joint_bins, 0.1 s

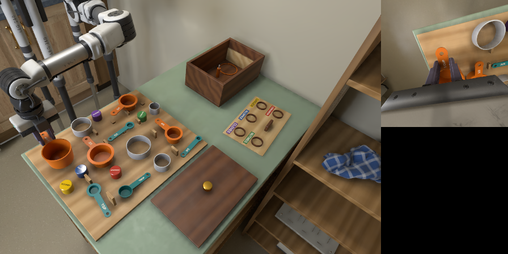R joints 8 103 94 84 77 88 92, 607 -448 92, 0 0 -100, 6 100 0, 23. Torso joints 623. Base. Camera 1244 -589 770, -37 54 -76, 78 62 7

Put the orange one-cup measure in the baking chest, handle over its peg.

116 132 123 137 124 131 127 42 128 128 128 128
